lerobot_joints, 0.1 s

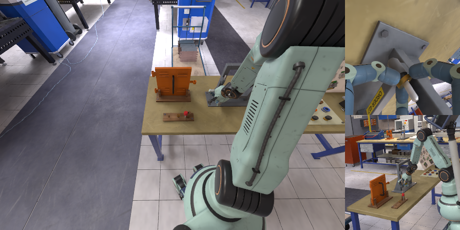R joints 40 20 129 123 15 -133, 389 -300 77, 50 -23 -84, 76 -35 55, 17, tips 0 -12 125, 16 9 133, -17 9 133. Torso joints 262. Base. Camera 36 180 658, 50 -23 -84, -43 -90 0
{"j1.pos": 40.0, "j2.pos": 20.0, "j3.pos": 128.7, "j4.pos": 122.7, "j5.pos": 14.9, "j6.pos": -133.4, "grip.pos": 12, "thumb_x.pos": 0.0, "thumb_y.pos": -12.3, "thumb_z.pos": 124.8, "index_x.pos": 15.6, "index_y.pos": 9.1, "index_z.pos": 132.7, "middle_x.pos": -17.4, "middle_y.pos": 9.3, "middle_z.pos": 133.2, "t1.pos": 262.3, "forward.pos": 0.0, "left.pos": 0.0, "turn_left.pos": 0.0}

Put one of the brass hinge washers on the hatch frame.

{"j1.pos": 40.2, "j2.pos": 19.2, "j3.pos": 129.3, "j4.pos": 122.5, "j5.pos": 15.1, "j6.pos": -133.3, "grip.pos": 18, "thumb_x.pos": 0.0, "thumb_y.pos": -18.0, "thumb_z.pos": 128.5, "index_x.pos": 18.8, "index_y.pos": 10.9, "index_z.pos": 132.7, "middle_x.pos": -19.5, "middle_y.pos": 11.1, "middle_z.pos": 133.2, "t1.pos": 262.3, "forward.pos": 0.0, "left.pos": 0.0, "turn_left.pos": 0.0}
